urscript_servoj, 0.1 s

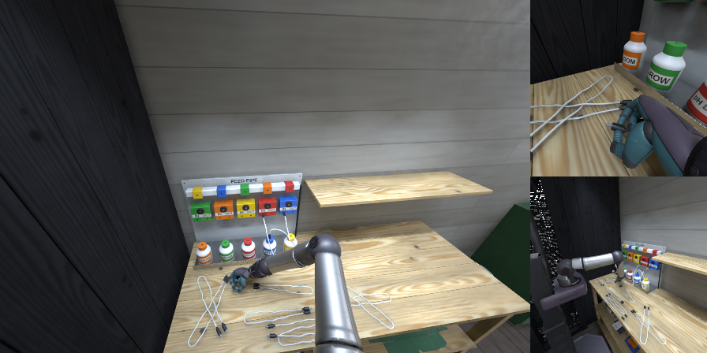R joints 17 86 36 76 36 20 -77, 565 228 14, -33 42 -85, 79 62 0, 1, tips 17 34 106, 18 57 108, 6 44 67, -10 40 60, -21 39 54. Torso joints 835. Base. Camera 34 142 928, 87 -11 -47, -13 -99 0
servoj([0.2901, 1.5059, 0.6249, 1.3299, 0.6362, 0.3454, -1.3365])
rq_move(252)
set_thumb([0.017, 0.034, 0.106])
set_index([0.018, 0.057, 0.108])
set_middle([0.006, 0.044, 0.067])
set_ring([-0.010, 0.040, 0.060])
set_little([-0.021, 0.039, 0.054])
set_torso([0.835])
set_base([0.000, 0.000, 0.0000])

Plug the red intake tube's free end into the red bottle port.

servoj([0.2960, 1.4322, 0.6128, 1.3682, 0.6410, 0.3692, -1.2999])
rq_move(255)
set_thumb([0.018, 0.044, 0.101])
set_index([0.020, 0.046, 0.102])
set_middle([0.006, 0.044, 0.065])
set_ring([-0.010, 0.040, 0.058])
set_little([-0.021, 0.039, 0.053])
